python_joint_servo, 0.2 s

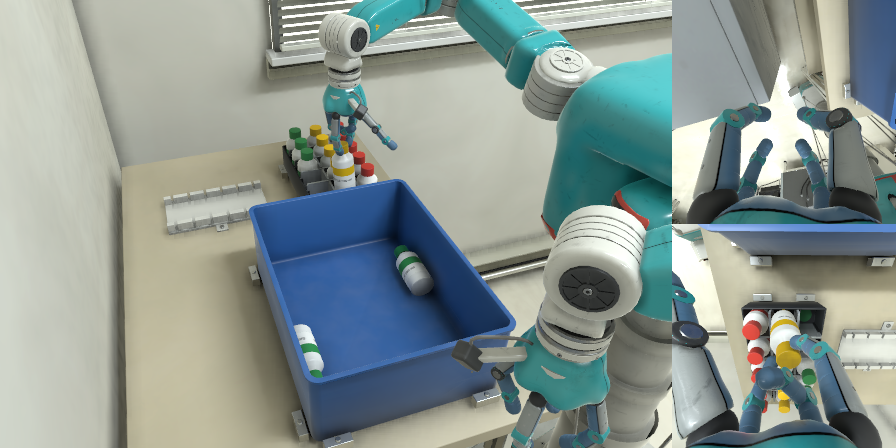R joints 82 115 -84 115 -73 81 -108, 324 -525 170, 0 1 -100, 55 -84 0, 72, tips 0 -103 101, 18 0 127, 0 -17 79, -18 0 127. L joints 116 45 -101 89 -61 77 -15, 482 123 200, -1 1 -100, 27 -96 -1, 43, tips 0 28 123, 28 0 123, 0 -28 123, -28 0 123. Torso joints 389. Base. Camera 818 296 693, -40 -69 -60, -86 50 -1
right.servo_j([1.438, 2.013, -1.463, 1.999, -1.282, 1.411, -1.881])
right.gripper.move(0.072)
right.move_thumb(0.000, -0.103, 0.101)
right.move_index(0.018, 0.000, 0.127)
right.move_middle(0.000, -0.017, 0.079)
right.move_ring(-0.018, 0.000, 0.127)
left.servo_j([2.016, 0.782, -1.754, 1.559, -1.061, 1.338, -0.255])
left.gripper.move(0.043)
left.move_thumb(0.000, 0.028, 0.123)
left.move_index(0.028, 0.000, 0.123)
left.move_middle(0.000, -0.028, 0.123)
left.move_ring(-0.028, 0.000, 0.123)
torso.move(0.389)
base.move(0.000, 0.000, 0.000)

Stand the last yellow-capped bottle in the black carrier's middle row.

right.servo_j([1.437, 2.013, -1.463, 2.001, -1.282, 1.410, -1.880])
right.move_thumb(0.000, -0.103, 0.102)
right.move_index(0.012, 0.000, 0.125)
right.move_ring(-0.012, 0.000, 0.125)
left.gripper.move(0.042)
